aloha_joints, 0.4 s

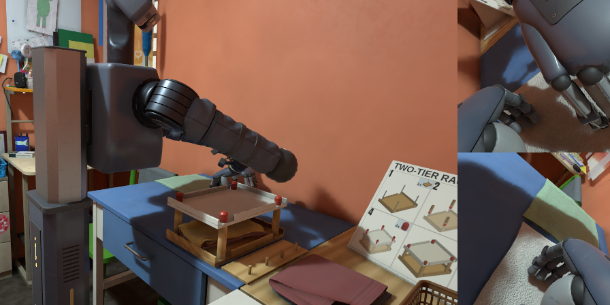R joints 61 28 -81 91 85 -52 -34, 483 16 25, 0 3 -100, 2 100 3, 40, tips 15 20 124, 21 74 125, 4 74 125, -12 75 122, -27 77 109. L joints 68 15 -80 54 106 -61 -66, 605 12 24, 0 -3 -100, 3 100 -3, 40, tips 15 -19 124, 21 -74 125, 4 -74 125, -12 -74 122, -28 -76 109. Torso joints 671. Base. Camera -394 -874 432, 70 69 -18, 71 -70 7
[1.185, 0.269, -1.391, 0.937, 1.843, -1.059, -1.148, 0.41, 0.015, -0.019, 0.124, 0.021, -0.074, 0.125, 0.004, -0.074, 0.125, -0.012, -0.074, 0.122, -0.028, -0.076, 0.109, 1.064, 0.481, -1.407, 1.590, 1.481, -0.907, -0.597, 0.41, 0.015, 0.020, 0.124, 0.021, 0.074, 0.125, 0.004, 0.074, 0.125, -0.012, 0.075, 0.122, -0.027, 0.077, 0.109, 0.671, 0.000, 0.000, 0.000]

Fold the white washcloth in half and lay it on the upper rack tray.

[1.176, 0.262, -1.389, 0.920, 1.842, -1.056, -1.161, 0.41, 0.015, -0.019, 0.124, 0.021, -0.074, 0.125, 0.004, -0.074, 0.125, -0.012, -0.074, 0.122, -0.027, -0.075, 0.109, 1.058, 0.478, -1.408, 1.583, 1.480, -0.903, -0.604, 0.41, 0.015, 0.019, 0.124, 0.021, 0.075, 0.125, 0.004, 0.075, 0.125, -0.012, 0.075, 0.122, -0.027, 0.076, 0.110, 0.671, 0.000, 0.000, 0.000]
